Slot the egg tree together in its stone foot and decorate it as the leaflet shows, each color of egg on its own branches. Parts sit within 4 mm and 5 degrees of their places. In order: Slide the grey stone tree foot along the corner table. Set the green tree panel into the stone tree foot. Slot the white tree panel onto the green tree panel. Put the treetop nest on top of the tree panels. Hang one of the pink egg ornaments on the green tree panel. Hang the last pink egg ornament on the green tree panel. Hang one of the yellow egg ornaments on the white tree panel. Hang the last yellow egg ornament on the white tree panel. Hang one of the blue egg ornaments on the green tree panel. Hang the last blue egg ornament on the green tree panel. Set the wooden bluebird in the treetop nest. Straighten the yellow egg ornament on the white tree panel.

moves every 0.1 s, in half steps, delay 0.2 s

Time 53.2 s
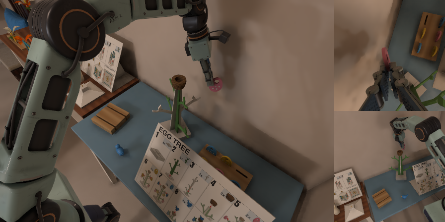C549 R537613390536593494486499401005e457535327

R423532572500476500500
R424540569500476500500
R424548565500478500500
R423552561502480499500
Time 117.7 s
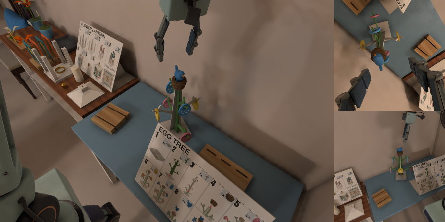C549 R507572369491597522407499463078e442514301

R572558544483502492461
R569572538483502492500
R557586533486502493500
R546596527491500495500
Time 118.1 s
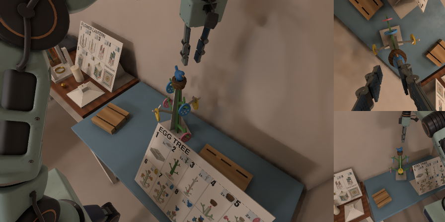C549 R521583377495599511407499464026e452526318

R534602521494500496500
R529604515
R522606514496500497500
R519604511
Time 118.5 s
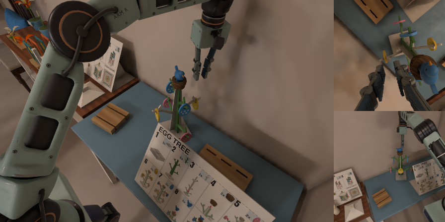C549 R531604382497600503406498465022e461538328

R512594507498500496500
R508578503e495526522
R502558504499500498500e495522518
R502542504
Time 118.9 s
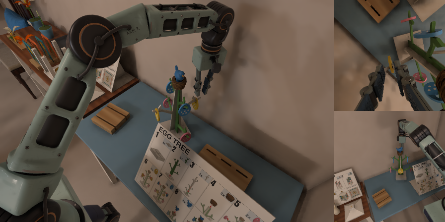C549 R534627384498600501406499465022e463548335

R502522499
R501506497
hold
hold
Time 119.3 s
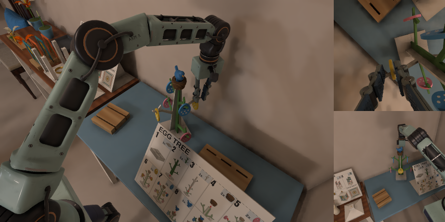C549 R535633385499600500406499465022e463549336

R501514497508500503500
R502530495513500505500
R502544495511500504500
R498552501
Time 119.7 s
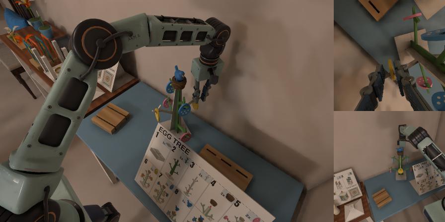C549 R535635384497600504406499465022e463549336

R498548505
R499534503
R500516500
hold
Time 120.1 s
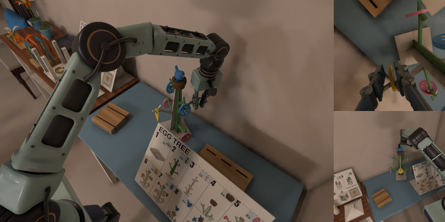C549 R535646384496600507406499465022e465551336

hold
R500500500500500500479
hold
hold
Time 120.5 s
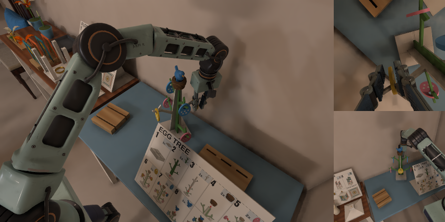C549 R534646384496600507406499465019e465551336

hold
hold
hold
hold
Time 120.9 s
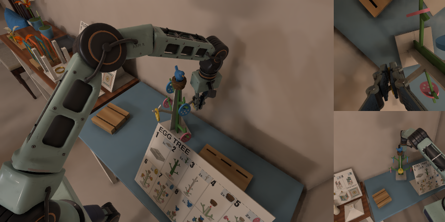C549 R534646384496600507406499465006e465551336

R500498500492500497500
R500496500487500495500
R499498503489500496500
R498500501496500497516
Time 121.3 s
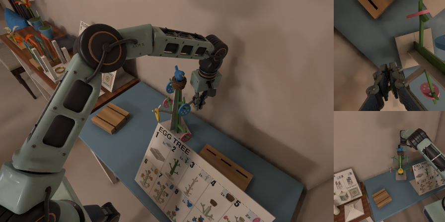C549 R535646384498600502406499465005e464552338

R502500499
hold
R500500500
hold
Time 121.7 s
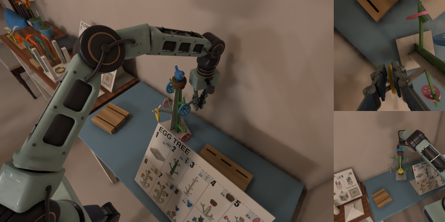C549 R535646384499600500406499465020e463553338

hold
hold
hold
hold
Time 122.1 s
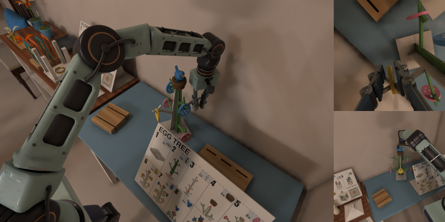C549 R534646384499600501406499465022e463553338

hold
hold
R500500500500500500478
hold
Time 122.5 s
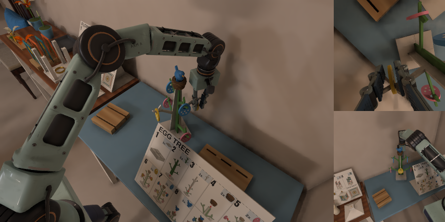C549 R534646384499600501406499465022e463553338

hold
hold
hold
hold
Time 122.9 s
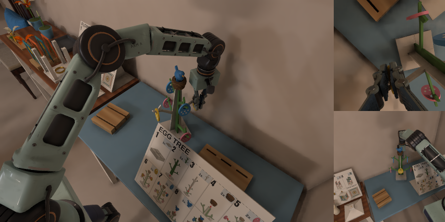C549 R534646384499600501406499465006e463553338

R500502500503500501500
R500504500511500504500
R500504500515500508500
R500506500514500507500
